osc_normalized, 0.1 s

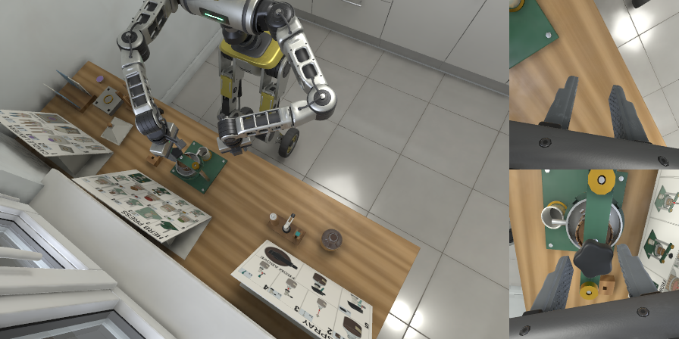R 540 46 216, 0 0 -100, 96 27 0, 50. L 407 221 149, -10 -9 -99, -70 72 0, 36. Base. Camera 699 616 1128, -24 -29 -93, -51 85 -13

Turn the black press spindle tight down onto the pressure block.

[0.000, 0.000, 0.000, 0.000, -0.001, 0.333, 0.09, 0.000, 0.000, 0.000, 0.000, 0.000, 0.000, 0.35, 0.000, 0.000, 0.000]
